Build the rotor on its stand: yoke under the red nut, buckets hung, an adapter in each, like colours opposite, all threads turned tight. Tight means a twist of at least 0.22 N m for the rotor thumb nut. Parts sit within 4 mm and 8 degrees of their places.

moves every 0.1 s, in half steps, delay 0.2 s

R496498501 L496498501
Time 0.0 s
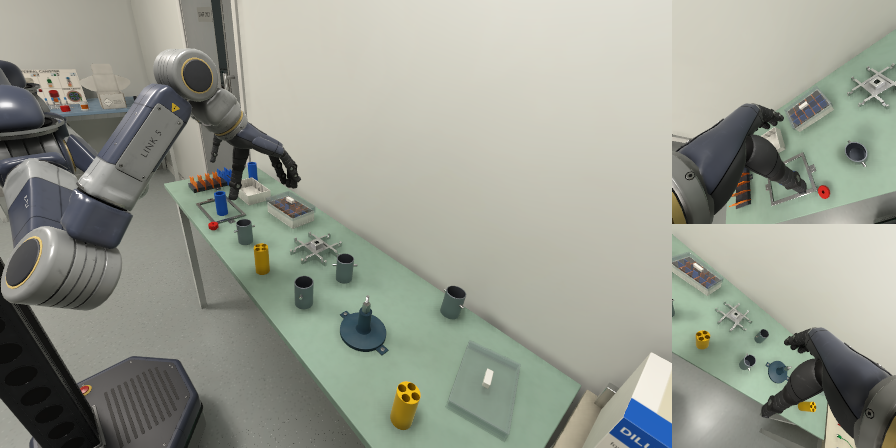C531 R465565396500600500574500568096t515488623i521606624m504606625r487607622l472604602e417566329 L415590507500600500426500432096t515512623i521394624m504394625r487393622l472396602e359594452

hold
Ri501500500r500489501l500498501
Ri502500500m501500500r500458494l502476507 L498500499
Rm502500500r502437467l506446496
Rm502500500r503451448l507440468
Ri501500500r502479458l505464455
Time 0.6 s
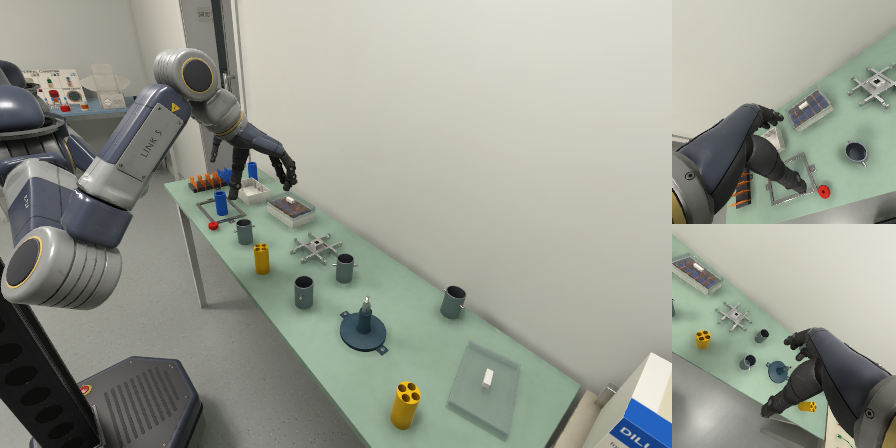C531 R465565396500600500574500568096t515488623i523605624m505606625r487575619l473587608e417566329 L415590507500600500426500432096t515512623i521394624m504394625r487393622l472396602e359593452

Rl501490466
Rl500501485
Rr500500498
Rr500500498l500501497 B505497498
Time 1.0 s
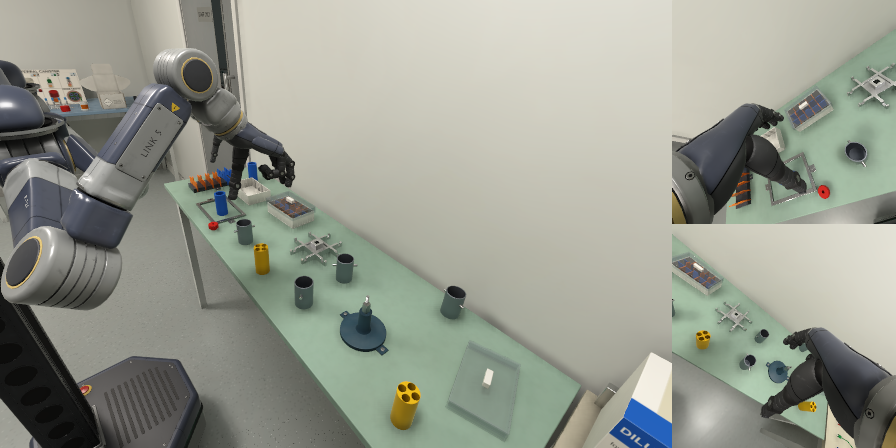C531 R465565396500600500574500568096t515488623i524605624m506606625r490539570l479538564e417566329 L415590507500600500426500432096t515512623i521394624m504394625r487393622l472396602e359594452

Rr500500498 B515489492
Rr500500498 B527481486
B533477483
Rr500501499l501500500 B531478484
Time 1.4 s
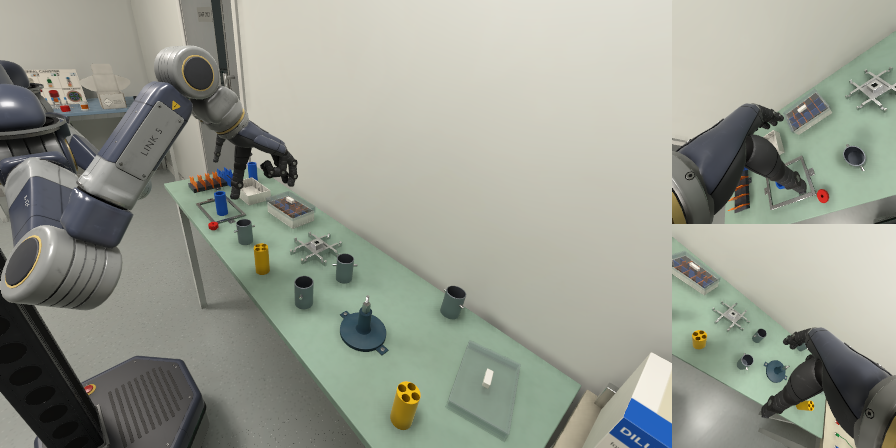C531 R468564395501600500575500566096t515488623i524605624m506606625r490539568l478539560e419566329 L420589506500600500425500433096t515512623i521394624m504394625r487393622l472396602e363594452

Rr500501499 B521485489
hold
hold
hold
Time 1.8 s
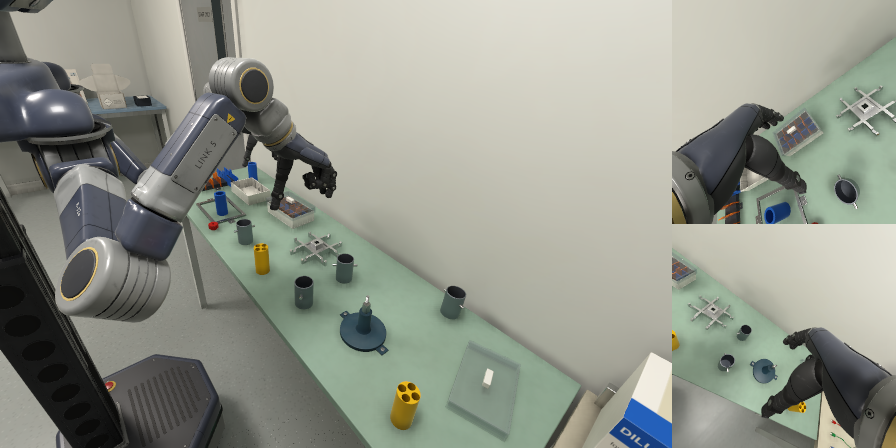C531 R486567390498600500577501563096t515488623i524605624m506606625r490540567l479539560e431566326 L442591504499600500423499437096t515512623i521394624m504394625r487393622l472396602e380593452

hold
hold
hold
R504502499
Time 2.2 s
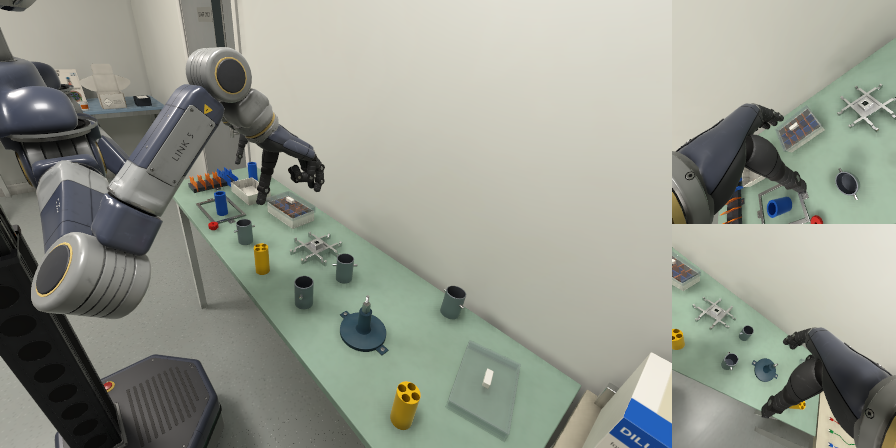C531 R480564390500600500577500563096t515488623i524605624m506606625r490540567l479539560e430566326 L437589504500600500423500436096t515512623i521394624m504394625r487393622l472396602e379594451

hold
hold
hold
hold
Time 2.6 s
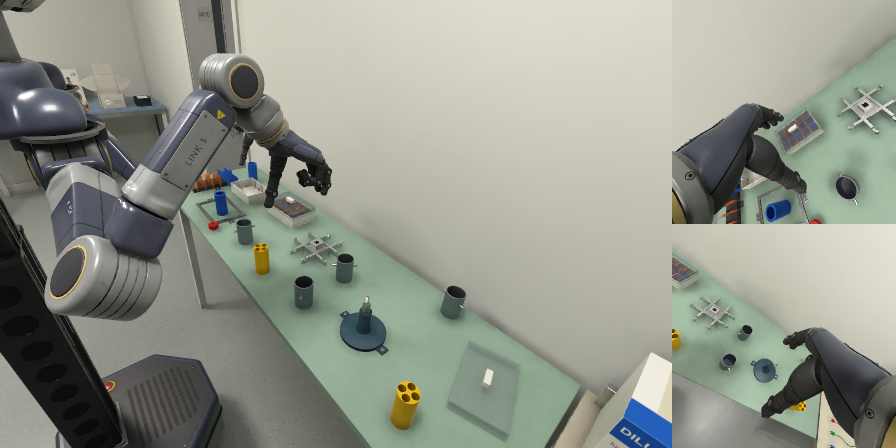C531 R483565390500600500577500563096t515488623i524605624m506606625r490540567l479539560e431566326 L439590504500600500423500436096t515512623i521394624m504394625r487393622l472396602e380593452

L503498505
L502490511501500496500
L498482518503498492500e503502522
L497474527501498490500e503504535
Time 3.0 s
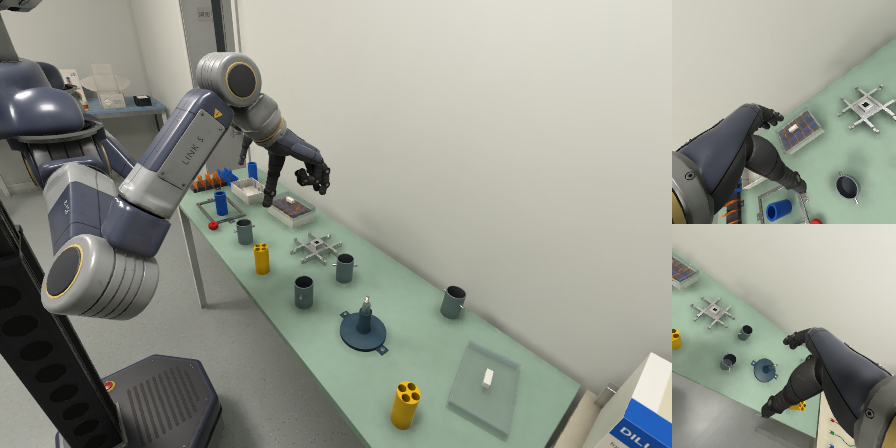C531 R483565390500600500577500563096t515488623i524605624m506606625r490540567l479539560e431566326 L439589505500600500423500436096t515512623i521394624m504394625r487393622l472396602e380593452

L497470535502498488500e505500542
L498466544504496487500e505500548
L497462547504496487500e504500558
L495456551507498485500e501500566
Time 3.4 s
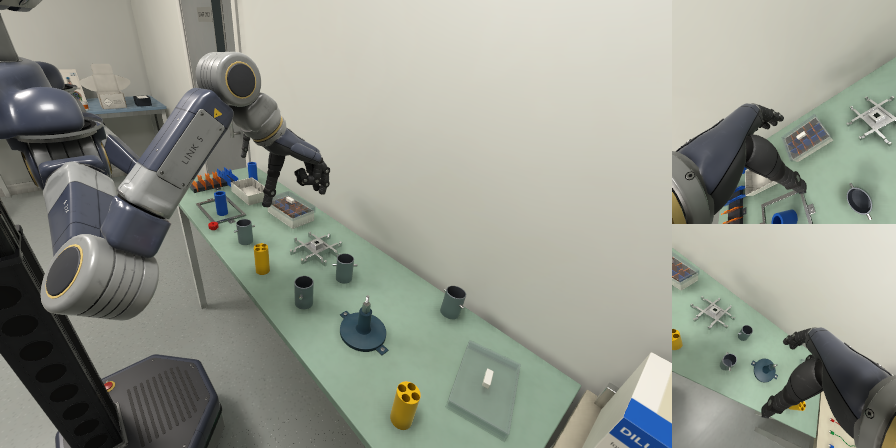C531 R482565390500600500577500563096t515488623i524605624m506606625r490540567l479539560e431566326 L440583511508600502424507435096t515512623i521394624m504394625r487393622l472396602e381593458

L490454556507500485500e495500572
L485454558507500485500e488500578
L481456557509498486500e483502583
L477462556510500489500e476502585
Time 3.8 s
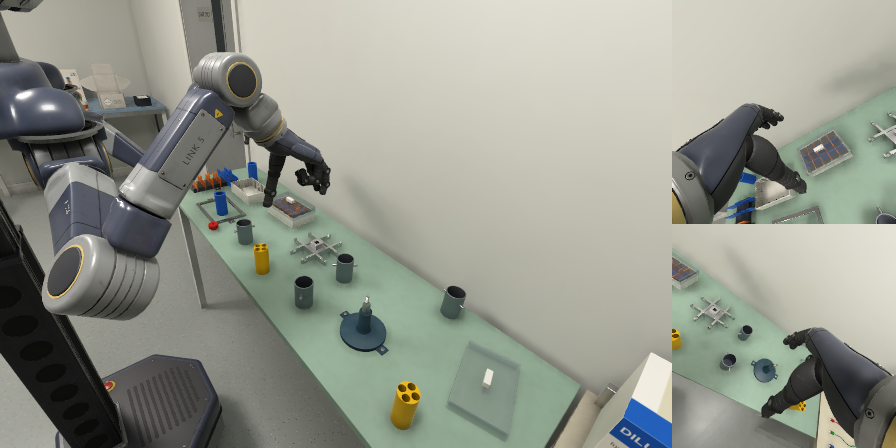C531 R483565390500600500577500563096t515488623i524605624m506606625r490540567l479539560e431566326 L439574523518598507426518435096t515512623i521394624m504394625r487393622l472396602e381593473

L473468556510502491500e467500586
L467474554508502494500e458500587
L464484551507502498500e450500586
L461492546506502500500e443498582
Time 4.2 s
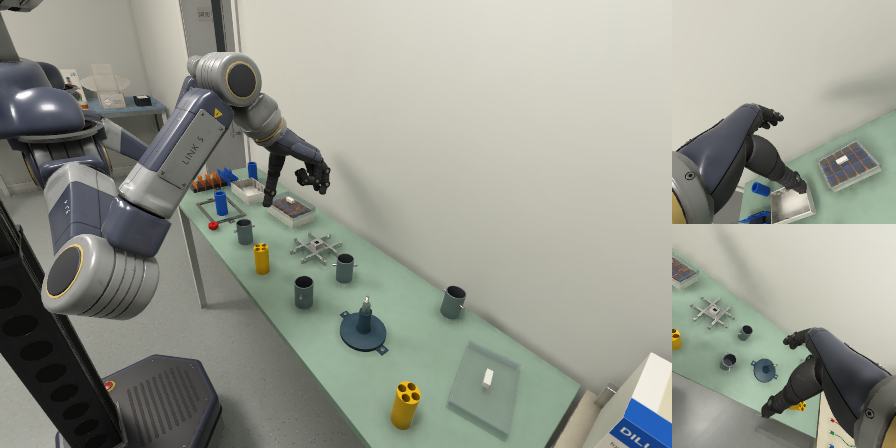C531 R483565390500600500577500563096t515488623i524605624m506606625r490540567l479539560e431566326 L435566536525596515428529437096t515512623i521394624m504394625r487393622l472396602e375594491

L456502542505502504500e434500575
L452512541502504507500e430498569
L449522538499504508500e426498564
L447530533497502509500e422498556
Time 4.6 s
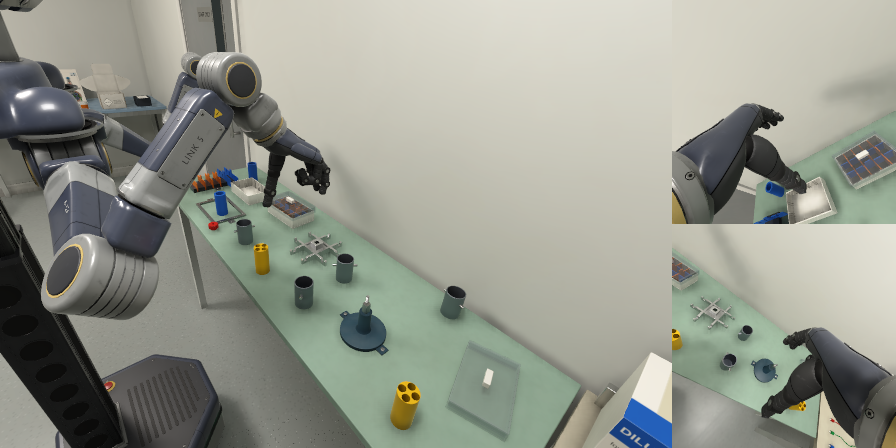C531 R482565390500600500577500563096t515488623i524605624m506606625r490540567l479539560e431566326 L426565546524595519426530440096t515512623i521394624m504394625r487393622l472396602e363593510

L446536528494500511500e421496547
L445540526492500512500e423496539
L442542521491500514500e426496532
L444542517489500513500e430496525
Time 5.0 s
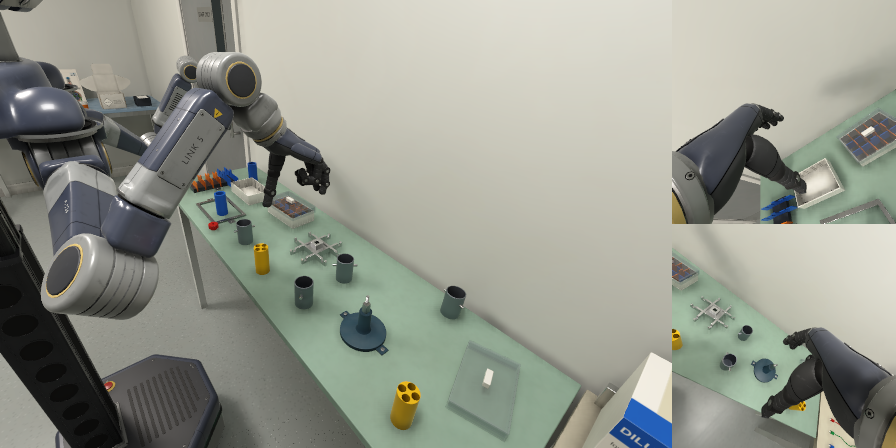C531 R482565390500600500577500563096t515488623i524605624m506606625r490540567l479539560e431566326 L415573553516597516423522440096t515512623i521394624m504394625r487393622l472396602e345593522

L447542514488500511500e435496518
L451540509488498511500e443496512
L456534506490498509500e451496509
R498500499 L463528502491498508500e458496505
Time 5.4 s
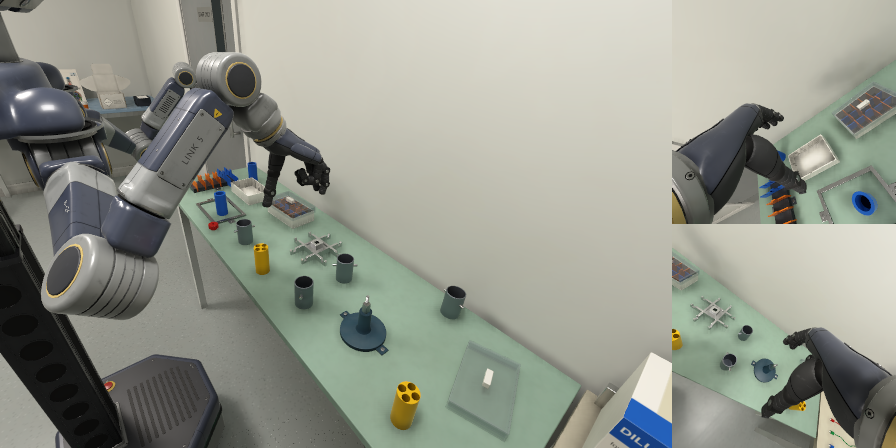C531 R482565390500600500577500563096t515488623i524605624m506606625r490540567l479539560e431566326 L403583556507599508422510438096t515512623i521394624m504394625r487393622l472396602e329592528

L468522500492498506500e469496504
L477516501492500504500e476498502
L485510501495500503500
hold
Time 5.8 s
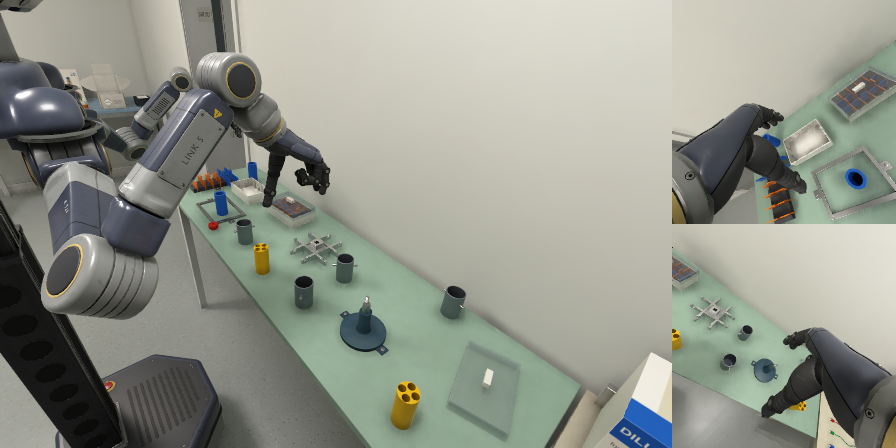C531 R482565390500600500577500563096t515488623i524605624m506606625r490540567l479539560e431566326 L395589557501600501422502437096t515512623i521394624m504394625r487393622l472396602e320592529

L496500499
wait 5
L496498499
hold
hold
R499510516t500502501i500497501m500498500
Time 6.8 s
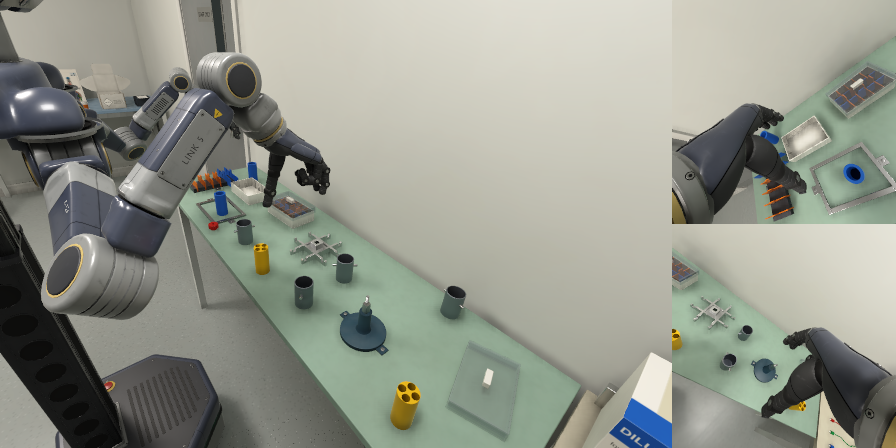C531 R482565390500600500577500563096t515488623i524605624m506606625r490540567l479539560e431566326 L394590557500600500422500437096t515512623i521394624m504394625r487393622l472396602e318592529

R500524536t500503501i500495501r500500499
R502540558t500510503i500492502m500495501r500500498l500500498
R503552573t500505501i500499500m500499500r500500499l500499500
R504558582500498500500t500499500i500502500m500499500l500500501
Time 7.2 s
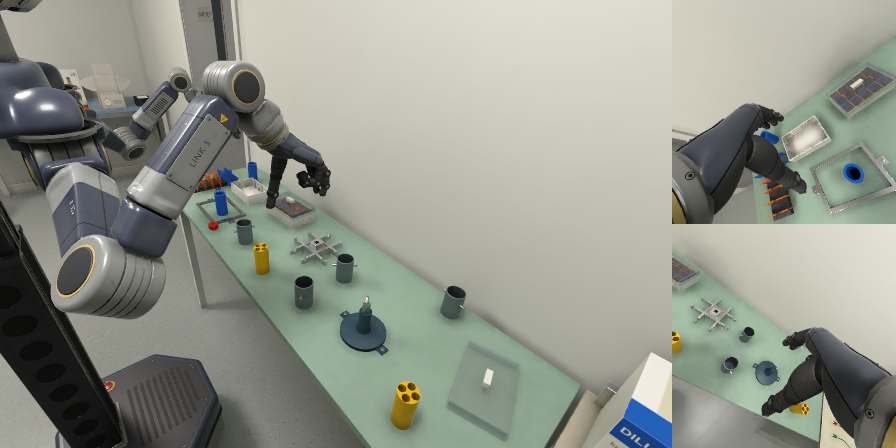C531 R483569396500600500577500563096t515490624i524601625m506604625r490540566l479539559e432568328 L394590557500600500422500437096t515512623i521394624m504394625r487393622l472396602e318592529

R505560586r500500501l500500501e531520540
R505562586i500501500e530520542
R505562586e531520546
R505562586
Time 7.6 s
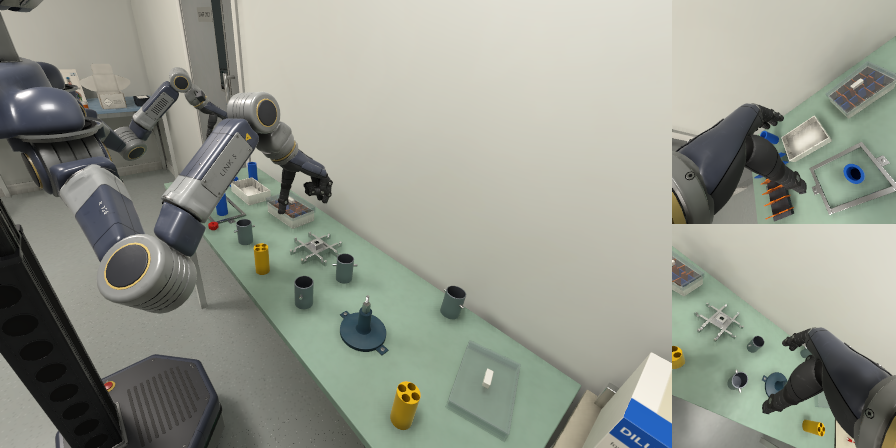C531 R485583414499600500577501564096t515492624i524602626m506603626r490540566l479539560e438572335 L394590557500600500422500437096t515512623i521394624m504394625r487393622l472396602e318592529

R505562586501498498500
R505562586
R505560586
R505560586
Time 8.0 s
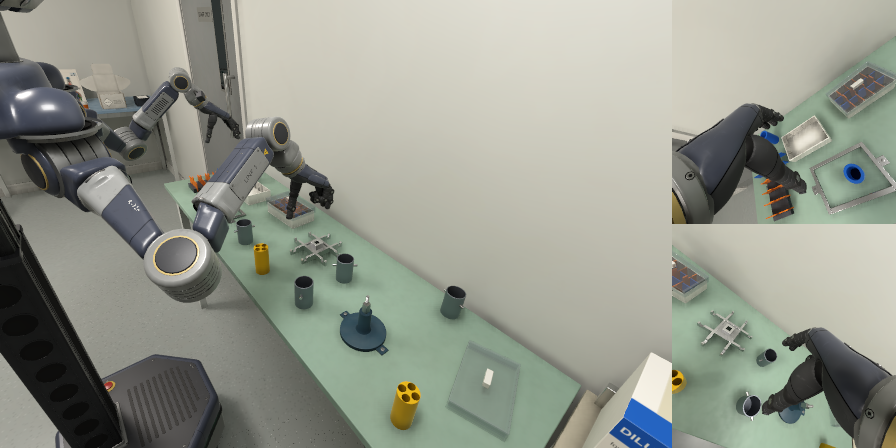C531 R486597434499600500576501565096t515491624i524602626m506603626r490540566l479539560e445577347 L394590557500600500422500437096t515512623i521394624m504394625r487393622l472396602e318592529

R505562586e519516563
R505562586e517512567
R505562584e512514570
R507562585503498499500
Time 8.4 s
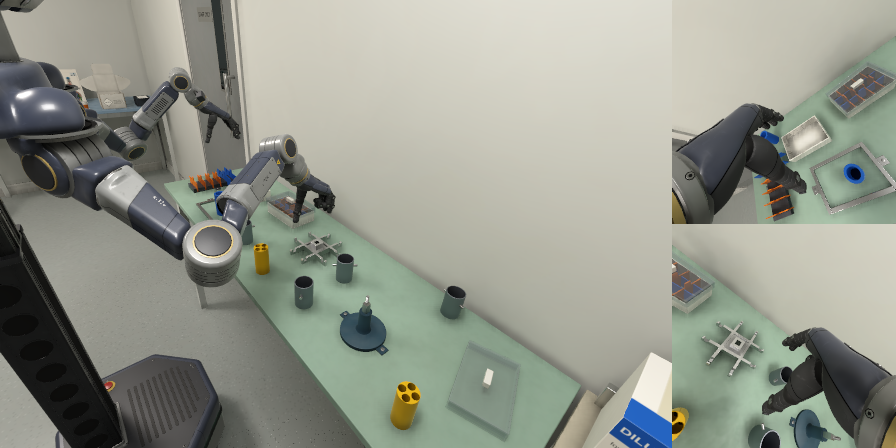C531 R488611453499600499576501565096t515491624i524602626m506603626r490540566l479539560e450582361 L394590557500600500422500437096t515512623i521394624m504394625r487393622l472396602e318592529

R508564583
R505572573
R504580563
R503586541e490522543
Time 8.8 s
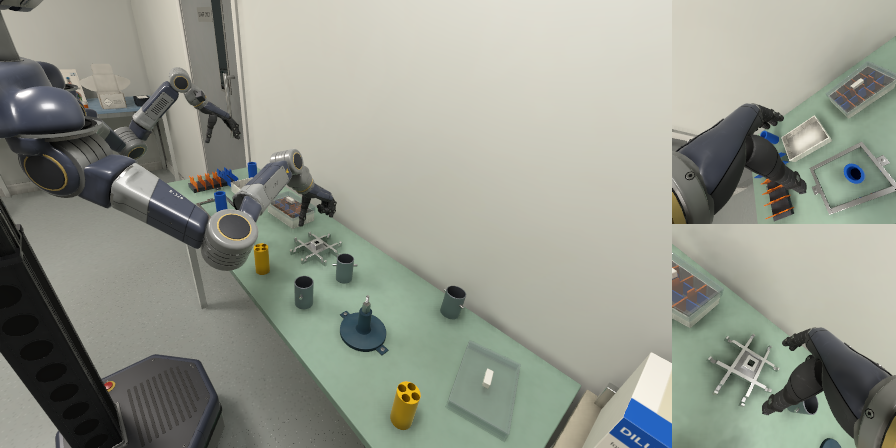C531 R489626472500600500575500566096t515491624i524602626m506603626r490540566l479539560e452585377 L394590557500600500422500437096t515512623i521394624m504394625r487393622l472396602e318592529

R502584520501498498500
R503564505
R501544498
R499520496
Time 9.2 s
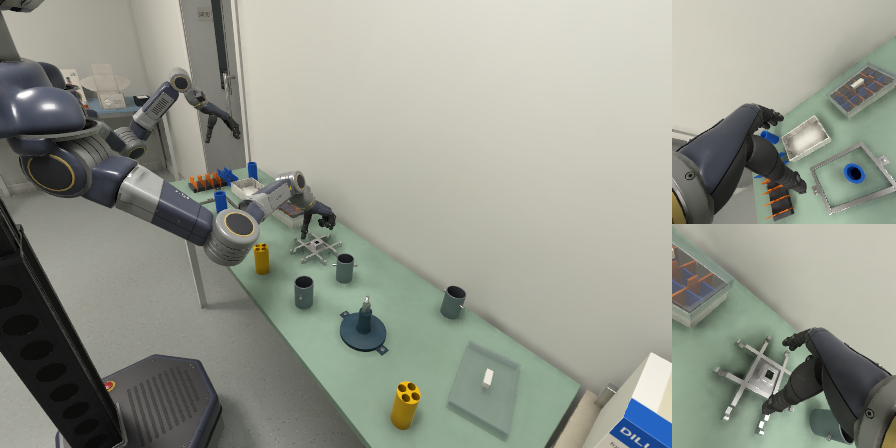C531 R490644481500600499575500566096t515491624i524602626m506603626r490540566l479539560e450590386 L394590557500600500422500437096t515512623i521394624m504394625r487393622l472396602e318592529

R499506497
hold
hold
hold
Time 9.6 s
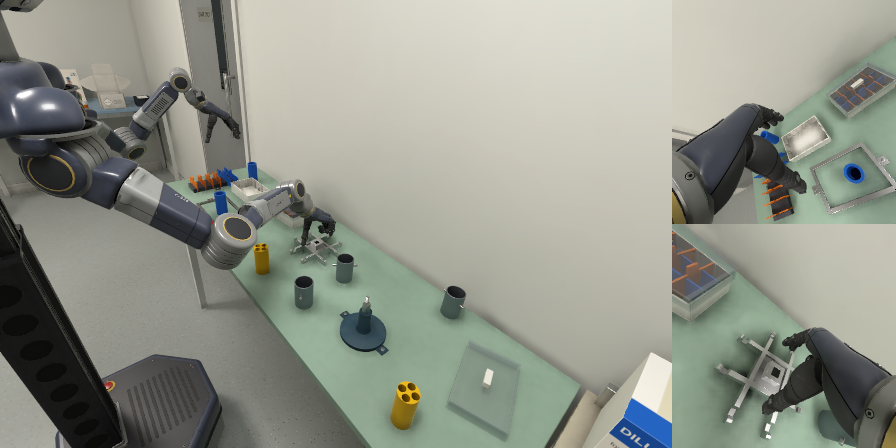C531 R490649481500600500575500566096t515491624i524602626m506603626r490540566l479539560e448593387 L394590557500600500422500437096t515512623i521394624m504394625r487393622l472396602e318592529

hold
R499496496
hold
R499496497
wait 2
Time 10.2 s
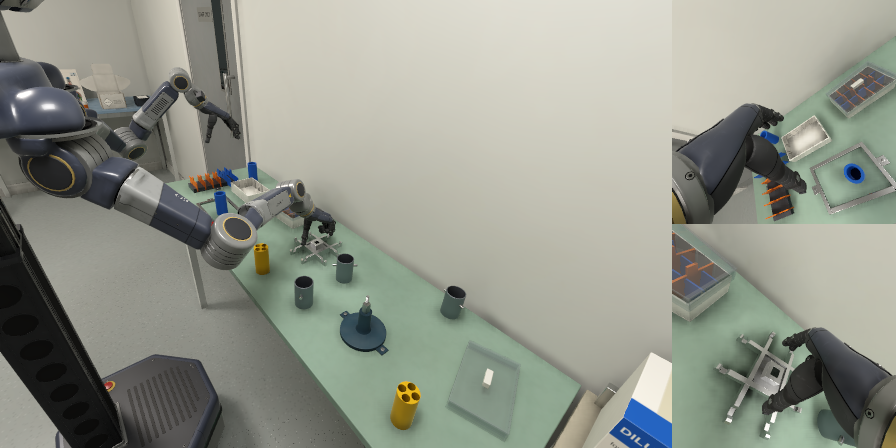C531 R490648480500600500575500566096t515491624i524602626m506603626r490540566l479539560e448593387 L394590557500600500422500437096t515512623i521394624m504394625r487393622l472396602e318592529

hold
R499512496t500502501
R499526496499502502500t500510502i500498500m500496500r500500499l500500499
R499536497t500503500i500499500m500497500r500501500l501500500
R498536499t500506501i500499500m500497500
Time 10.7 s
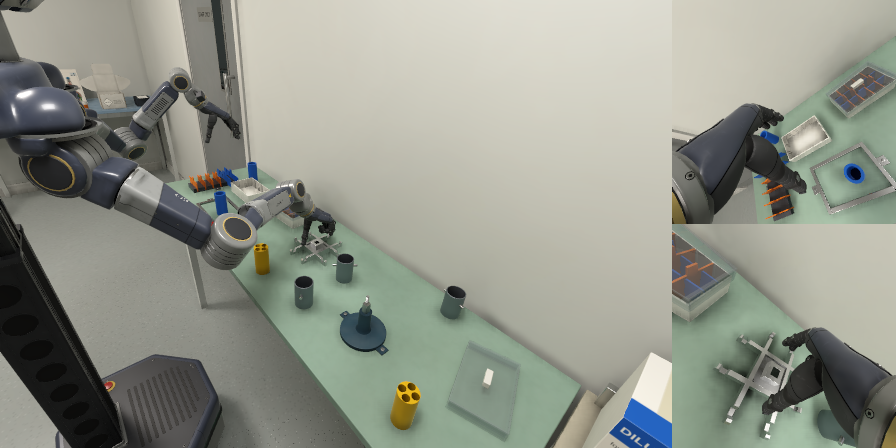C531 R490649480500600500575500566096t515491624i524602626m506603626r490540566l479539560e448593387 L394590557500600500422500437096t515512623i521394624m504394625r487393622l472396602e318592529

R499530497t500515502i500494502m500493500r500500497l500500498
R499520497t500499500i500499500m500499500r500499500l499500500e499502504
Rt500503500i500495500m500496500r500500499l500500499e501498503
R499500497t500510501i499493501m500493500r500500497l501500497
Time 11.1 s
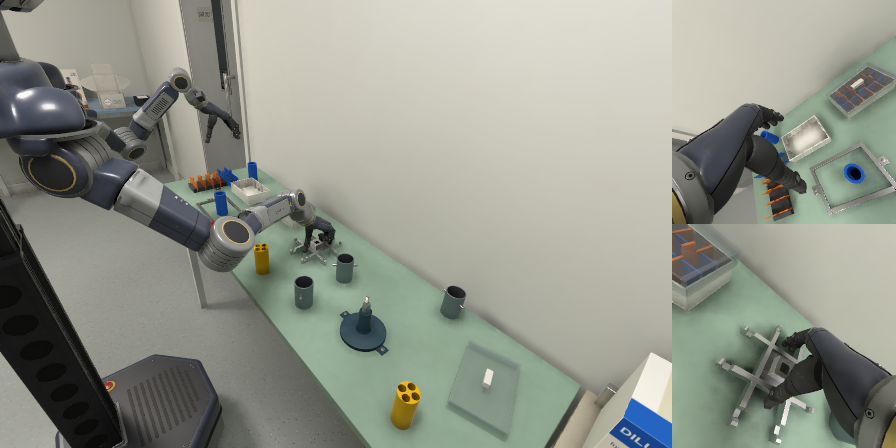C531 R490657480499600500575501566082t515502627i524599626m506598626r490541565l479539559e446596388 L394590557500600500422500437096t515512623i521394624m504394625r487393622l472396602e318592529

Rt500511501i500496500m500493500r500500497l501501497
Rt500489498i501509497m500506500r500500502l500500502
Rt500487498i501513497m500497500
Rm500491500
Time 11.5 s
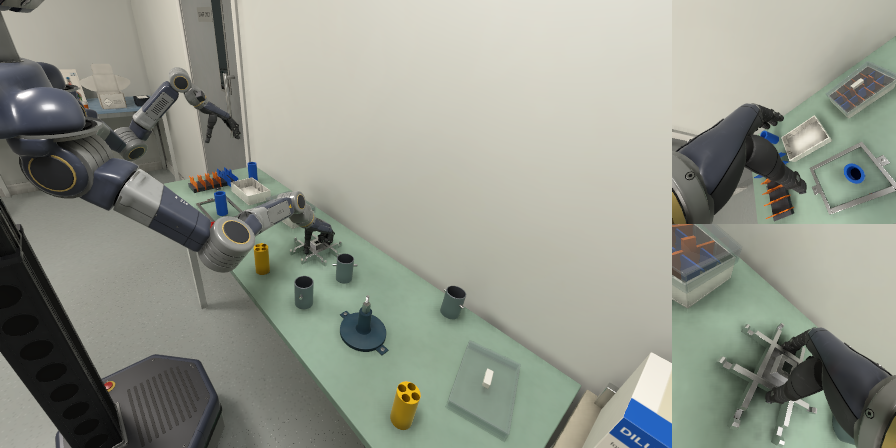C531 R490658480500600500575500566071t515505627i523592628m506590626r490540562l479540556e446596388 L394590557500600500422500437096t515512623i521394624m504394625r487393622l472396602e318592529

hold
Rt500505501i499500500m500500499
Rt501519503i499492502m500496499r500500498l500500498
Rt501531502i499486503m500490498r500500497l501500497
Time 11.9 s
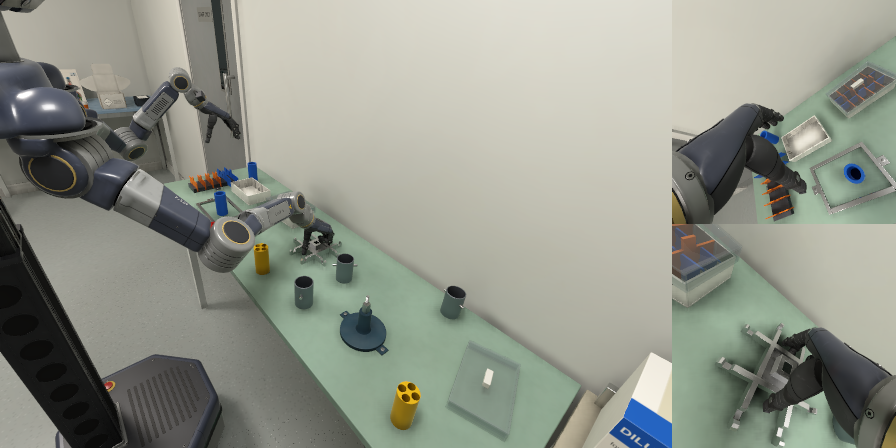C531 R490658480499600500575501566087t515493625i524603625m506587626r490540566l478539559e446596388 L394590557500600500422500437096t515512623i521394624m504394625r487393622l472396602e318592529

Rt501530499i500486502m500487498r500500497
Ri500492501m500485498r500500497l501501497
R500496500m500484497r500500497
R498478499r500500497l500500498
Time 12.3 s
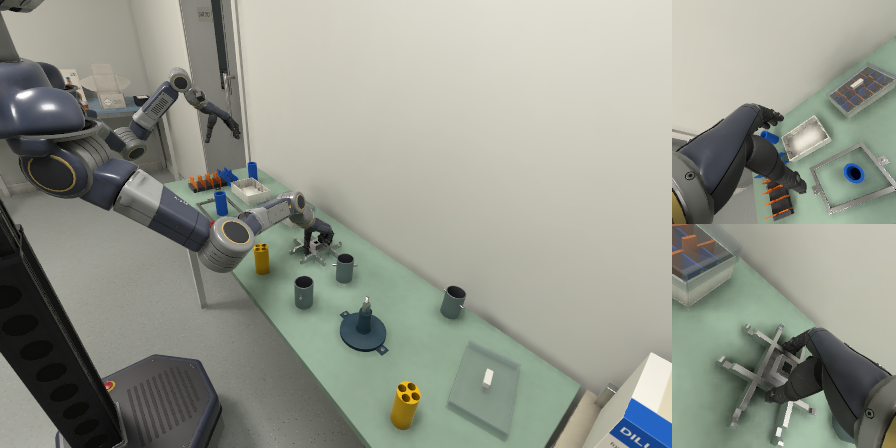C531 R490658480499600500575501566069t516506627i523591628m506587625r490540563l479539557e446596388 L394590557500600500422500437096t515512623i521394624m504394625r487393622l472396602e318592529

R498454499i500495500r500500497l500500498
R501424498l500500498
R499402497e523462493
R500390494i500496500r500501498l500501498e526456492
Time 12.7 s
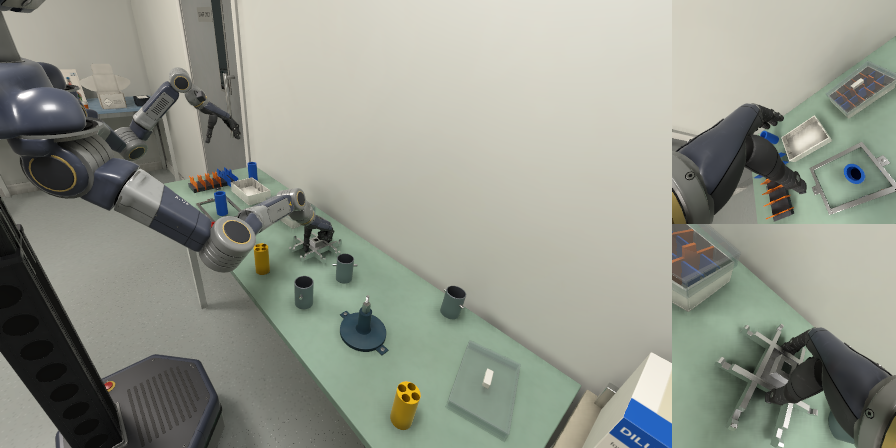C531 R490654480499600500575501566068t516505626i523589628m506586625r490540559l479540554e447595387 L394590557500600500422500437096t515512623i521394624m504394625r487393622l472396602e318592529

R503392486e523458489
R513406462e518464472
R523422438500502500500r499501499l500501499e512472453
R531452415e500488437
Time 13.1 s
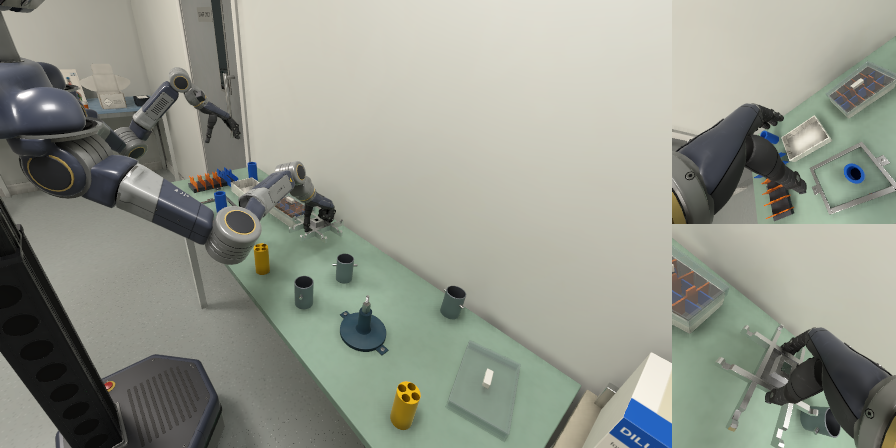C531 R491632479500600500575500566068t515505626i523589628m506586625r490541557l478541551e451587385 L394590557500600500422500437096t515512623i521394624m504394625r487393622l472396602e318592529

R535478402e490500429
R539494397m500486498r500502499e484506429
R538496399e480506434
R536498400e477504437
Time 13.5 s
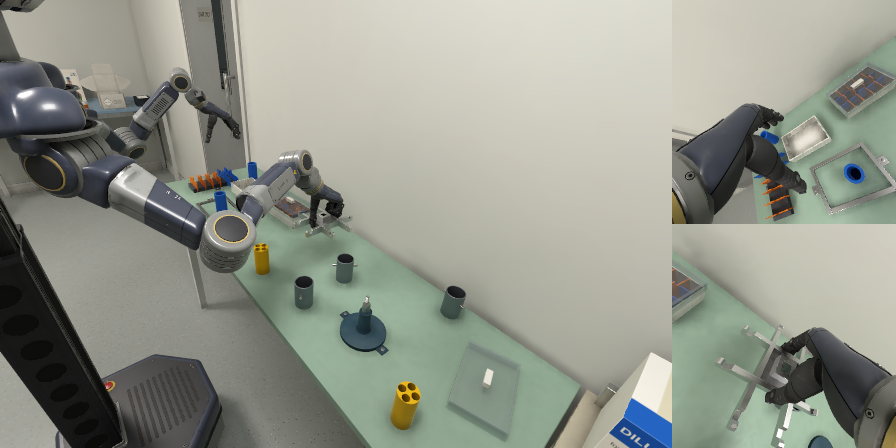C531 R497621462500600500576500565068t515505626i523589628m506586625r490542556l478542551e452584371 L394590557500600500422500437096t515512623i521394624m504394625r487393622l472396602e318592529

R536498400e476502441
R537498398e476502447
R539498397e476500454
R538498399500502500500e478498459
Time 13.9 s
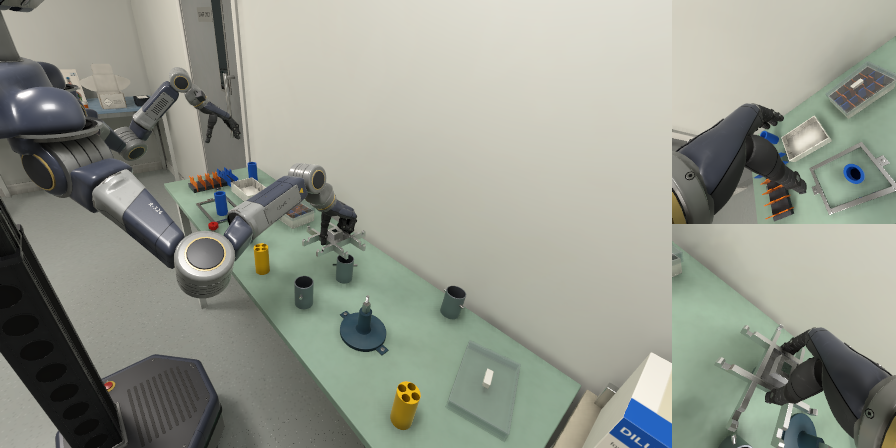C531 R506622439500600500576500565068t515505626i523589628m506586625r490543555l478542550e446585356 L394590557500600500422500437096t515512623i521394624m504394625r487393622l472396602e318592529

R536498400e481496464
R536498400e483494469
R536496400e486494474
R534496406e489494482
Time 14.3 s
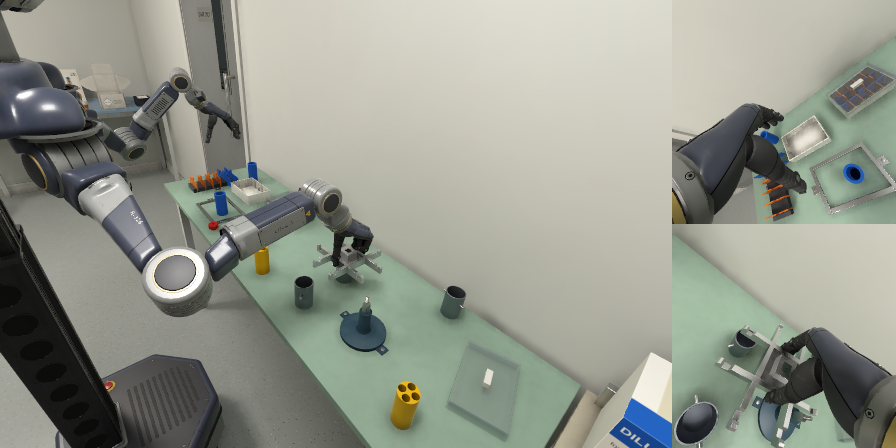C531 R515622417500600500576500564068t515505626i523589628m506586625r490543555l478542550e440585346 L394590557500600500422500437096t515512623i521394624m504394625r487393622l472396602e318592529

R530498417e494492487
R520502441e498494493
R510508465e499498497
R503504484
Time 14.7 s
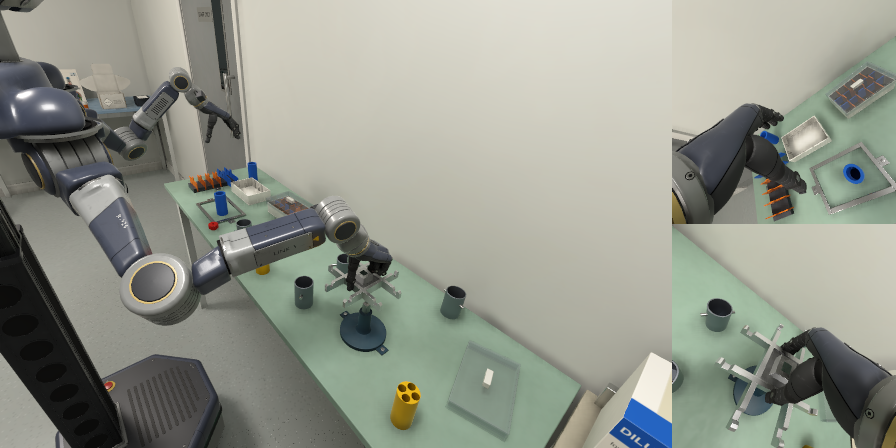C531 R523623396500600500577500564068t515505626i523589628m506586625r490543555l478542550e437584341 L394590557500600500422500437096t515512623i521394624m504394625r487393622l472396602e318592529

hold
hold
hold
hold
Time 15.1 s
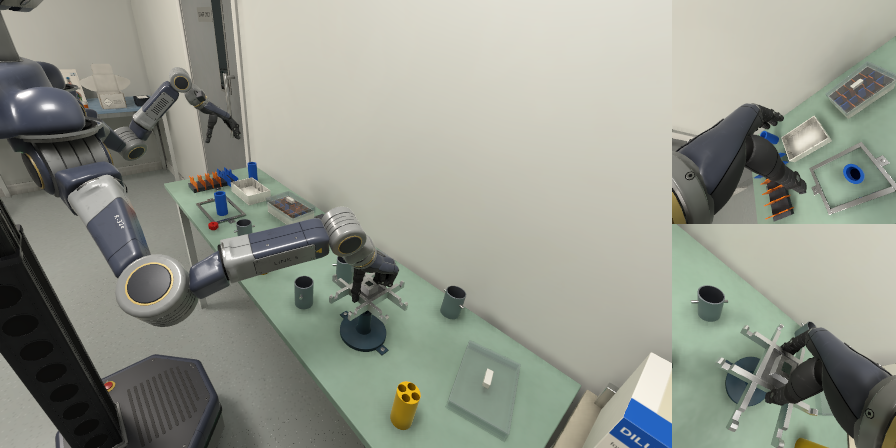C531 R525624391500600500577500564068t515505626i523589628m506586625r490543555l478542550e437584340 L394590557500600500422500437096t515512623i521394624m504394625r487393622l472396602e318592529

hold
R495494503
hold
hold
hold
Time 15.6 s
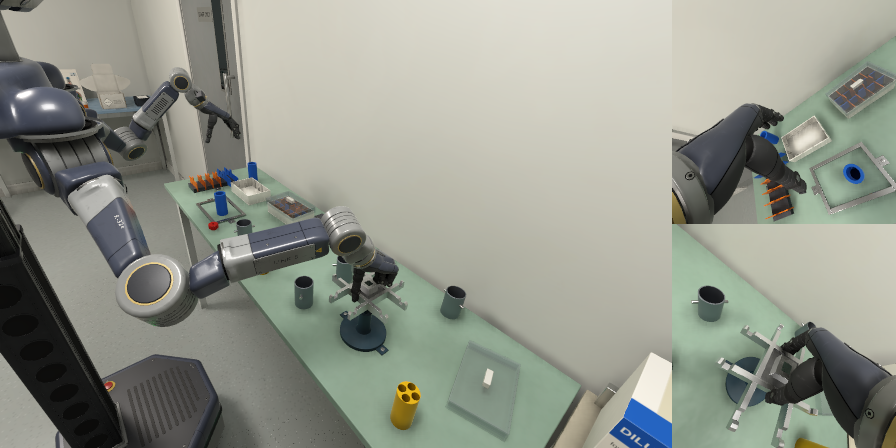C531 R525624392500600500577500564068t515505626i523589628m506586625r490543555l478542550e437584340 L394590557500600500422500437096t515512623i521394624m504394625r487393622l472396602e318592529

R499500502504500501500
R501508503506500502500
R499518502504500501500
R498526499
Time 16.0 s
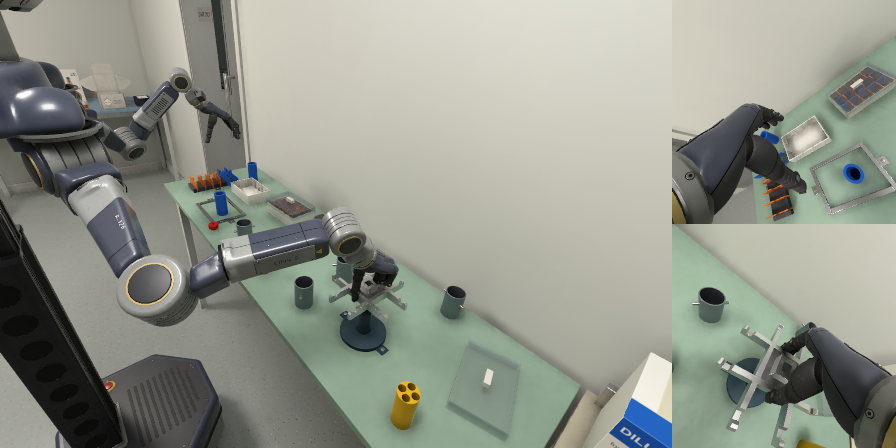C531 R525625392499600502577500564068t515505626i523589628m506586625r490543555l478542550e437585340 L394590557500600500422500437096t515512623i521394624m504394625r487393622l472396602e318592529

R496524501
R496518501
R498514499
R497516501
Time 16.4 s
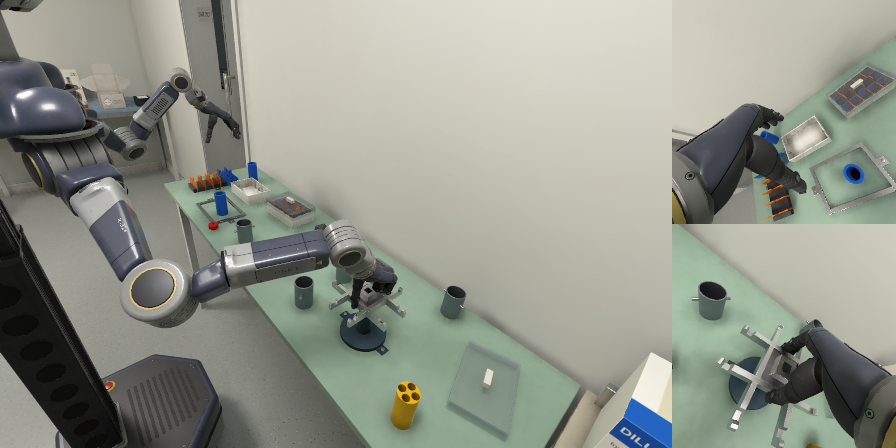C531 R525631392498600503577499564068t515505626i523589628m506586625r490543555l478542550e436588342 L394590557500600500422500437096t515512623i521394624m504394625r487393622l472396602e318592529

R496520501
R496524499
R496520499
R496512501
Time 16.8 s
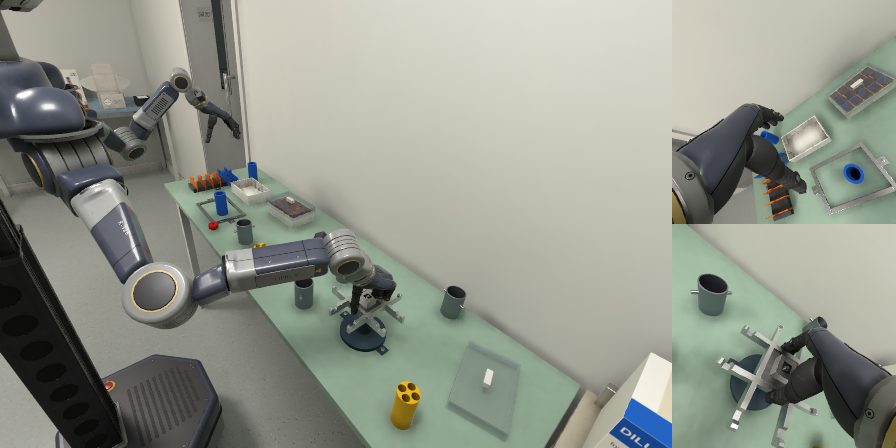C531 R525636392499600503577499564068t515505626i523589628m506586625r490543555l478542550e435590343 L394590557500600500422500437096t515512623i521394624m504394625r487393622l472396602e318592529

hold
hold
R496496499
hold
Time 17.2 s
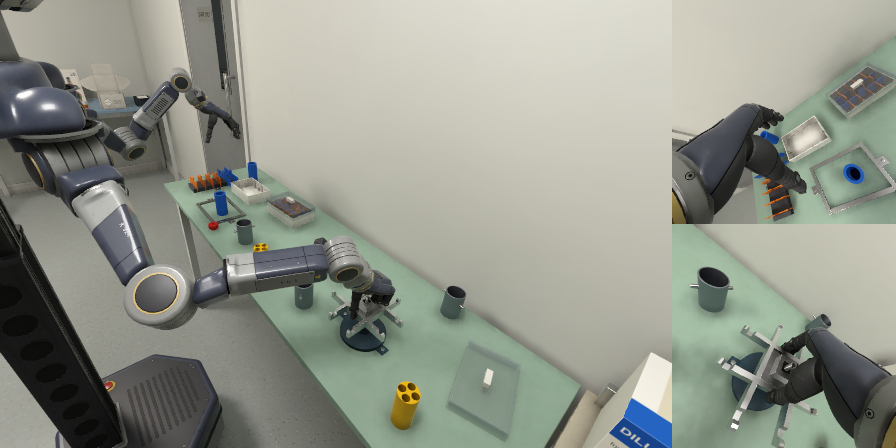C531 R525639392498600503577499564068t515505626i523589628m506586625r490543555l478542550e435591344 L394590557500600500422500437096t515512623i521394624m504394625r487393622l472396602e318592529

Rt501522499i499498500m500489498
Rt500514500i499502499m500492499
R496494499t500509500i500505499m500495499
Rt500505500i500506498m500496499
R497494501t500502500m500497500
Rt500500499
R497492501t500499500i501505499m500497500
R498476499t500499500r500500501l500500501e506486494
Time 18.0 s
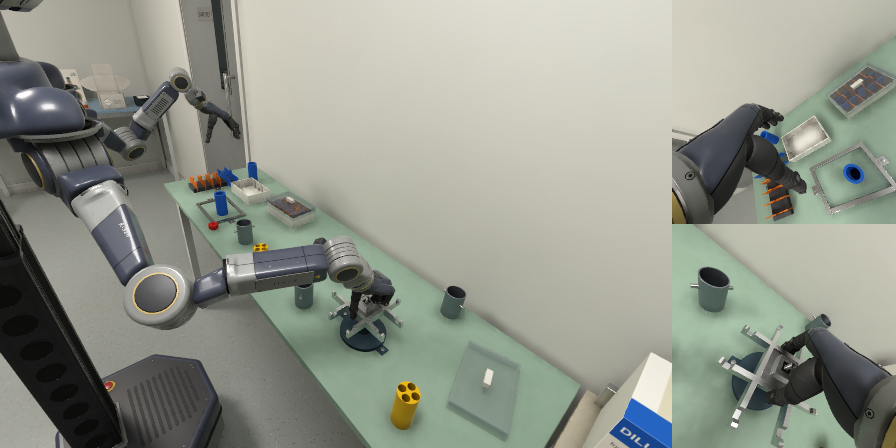C531 R525639392498600503577499564071t515504626i523592628m506588625r490543555l478542550e435591344 L394590557500600500422500437096t515512623i521394624m504394625r487393622l472396602e318592529

R496454501500502500500t500498500i501505498m500498500r500499502l501499502e506478487
R484434511500506500500r500499503l501499503e501478484
R468426525500508500500t500495499i500501498m500511500r500498508l501498507e498482482
R445446545500510500500e489496484
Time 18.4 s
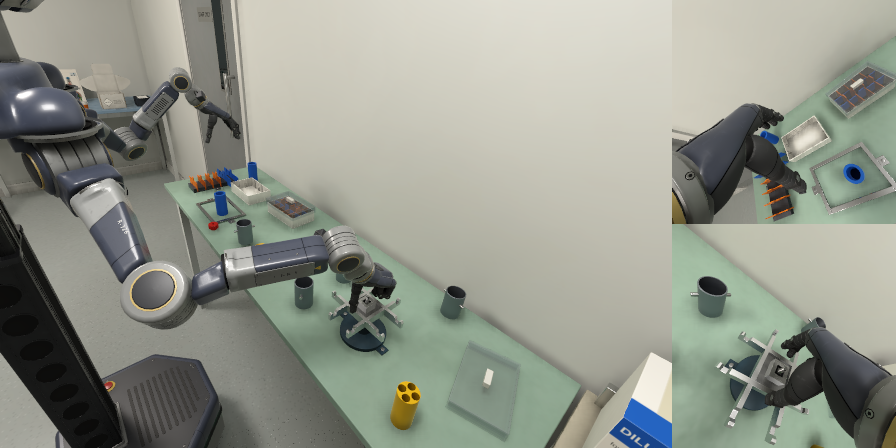C531 R524632393499600503577499563074t515502626i523595627m506586625r490542557l478541552e436589342 L394590557500600500422500437096t515512623i521394624m504394625r487393622l472396602e318592529

R442474548r500499505e487504489
R468492527500502500500l500500502
R492498506r500500502
hold
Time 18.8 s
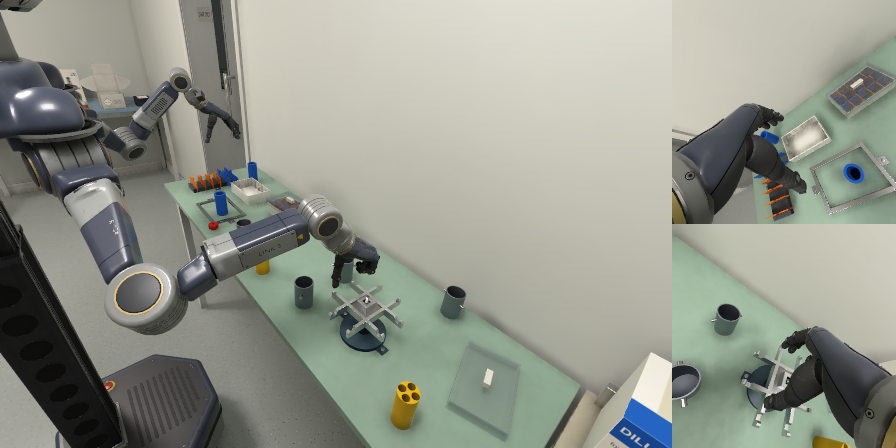C531 R514622401499600503581499559084t515498625i523596625m506596626r490541565l479539558e433587338 L394590557500600500422500437096t515512623i521394624m504394625r487393622l472396602e318592529

R498498499t500501500i500498500m500499500
R498484499500502500500t500509500i500490500m500490500
R496464501t500511500i500488500m500488500
R477460518500504500500t500510500i500489500m500488500
